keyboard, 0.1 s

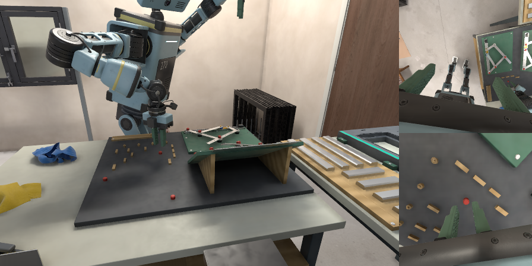R -161 379 837, 0 100 0, 88 0 -47, 26. L 198 -112 1243, 0 100 0, -22 0 -97, 110. Base. Camera 445, 0 38 93, 100 0 0

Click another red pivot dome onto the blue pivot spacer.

-
